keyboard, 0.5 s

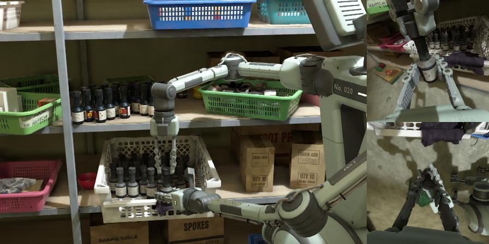R -64 540 1380, 0 100 0, 100 0 -9, 27. L -71 636 1390, -54 24 81, 83 1 55, 37. Camera 808, 0 27 96, 100 2 0

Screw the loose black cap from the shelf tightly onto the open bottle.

R> e56 x6 L> x2
